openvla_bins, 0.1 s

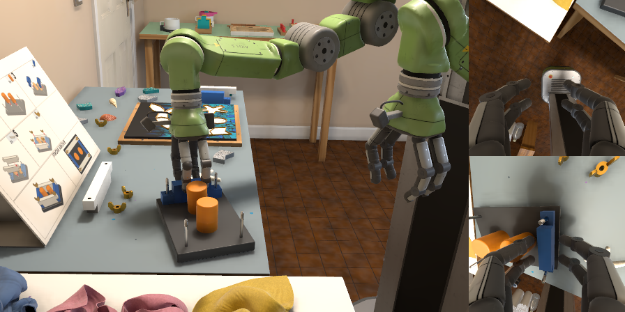R -87 51 971, 4 98 20, -33 -17 93, 38, tips 18 -27 147, 18 27 146, -18 27 147, -18 -29 146. L 268 42 778, -3 91 40, -53 -36 77, 51, tips 18 34 147, 18 -34 147, -18 -34 147, -18 34 147. Base. Camera 500, 3 -91 -40

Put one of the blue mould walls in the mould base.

128 123 126 128 128 128 78 128 128 128 128 128 128 128 128 128 128 128 129 128 128 128 128 128 128 105 128 128 128 128 128 128 128 128 128 128 128 128 128 128 128
